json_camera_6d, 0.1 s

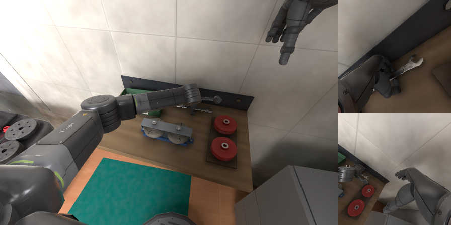R 250 -152 340, 2 68 73, 24 -71 66, 96, tips 15 -12 123, 21 106 124, 4 106 125, -13 107 122, -28 104 102. L 123 -16 750, 4 64 77, -22 75 -62, 13, tips 17 -27 105, 17 -67 108, 6 -44 74, -10 -40 66, -22 -39 60. Base. Head 14 46. Camera 1414, -2 -68 -73
{"right": {"position": [0.250, -0.152, 0.340], "rotation": [-0.970, -0.164, 0.180, 0.242, -0.714, 0.657], "gripper": 0.096, "thumb": [0.015, -0.012, 0.123], "index": [0.021, 0.106, 0.124], "middle": [0.004, 0.106, 0.125], "ring": [-0.013, 0.107, 0.122], "little": [-0.028, 0.104, 0.102]}, "left": {"position": [0.123, -0.016, 0.750], "rotation": [0.975, 0.145, -0.167, -0.218, 0.754, -0.619], "gripper": 0.013, "thumb": [0.017, -0.027, 0.105], "index": [0.017, -0.067, 0.108], "middle": [0.006, -0.044, 0.074], "ring": [-0.010, -0.040, 0.066], "little": [-0.022, -0.039, 0.060]}, "base": [0.000, 0.000, 0.000], "head": [0.245, 0.802]}

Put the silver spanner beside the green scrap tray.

{"right": {"position": [0.251, -0.152, 0.341], "rotation": [-0.970, -0.164, 0.180, 0.242, -0.713, 0.658], "gripper": 0.096, "thumb": [0.015, -0.012, 0.123], "index": [0.021, 0.106, 0.124], "middle": [0.004, 0.106, 0.125], "ring": [-0.013, 0.107, 0.122], "little": [-0.028, 0.104, 0.102]}, "left": {"position": [0.122, -0.014, 0.755], "rotation": [0.976, 0.146, -0.163, -0.217, 0.750, -0.625], "gripper": 0.009, "thumb": [0.018, -0.030, 0.107], "index": [0.018, -0.062, 0.108], "middle": [0.006, -0.044, 0.074], "ring": [-0.010, -0.040, 0.066], "little": [-0.021, -0.039, 0.060]}, "base": [0.000, 0.000, -0.001], "head": [0.244, 0.801]}
